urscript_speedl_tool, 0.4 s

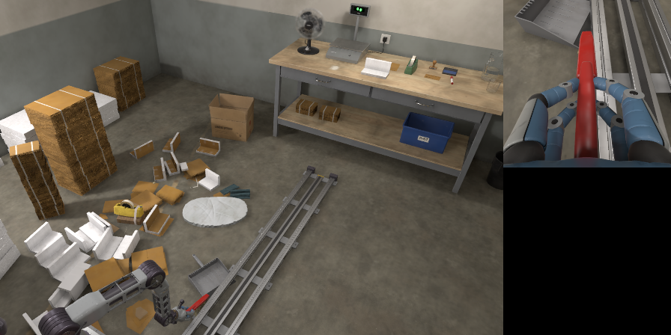R -371 2069 1263, 39 74 55, 86 -8 -51, 15, tips 17 -16 145, 18 15 145, -18 4 145, -18 -5 146. Base. Camera 2169, 0 61 79, 100 0 0

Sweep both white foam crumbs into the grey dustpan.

speedl(in_tool([-0.047, -0.006, -0.059, 0.01, -0.08, 0.01]), a=5)
rq_move(255)
set_thumb([0.000, 0.000, 0.000])
set_index([0.000, 0.000, 0.000])
set_middle([0.000, 0.000, 0.000])
set_ring([0.000, 0.000, 0.000])
set_base([0.000, -0.001, -0.002])
